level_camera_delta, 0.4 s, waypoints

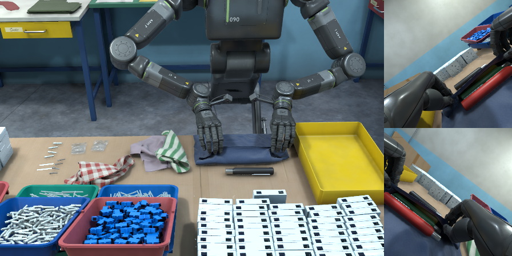R 75 769 1085, 15 81 -56, 16 -58 -80, 0, tips 15 44 122, 22 56 125, 4 55 124, -13 51 121, -28 53 109. L 263 768 1090, -13 81 -57, 12 58 80, 0, tips 14 -43 125, 21 -52 126, 4 -47 125, -12 -47 122, -28 -49 109. Base. Camera 808, -1 53 85, 100 1 0

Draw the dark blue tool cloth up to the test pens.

R500500509496500499501t501509497i499492497m500498499r500501500l500501500 L500501509495500500500t503480492i499514495m500504498r500500500 B500500500
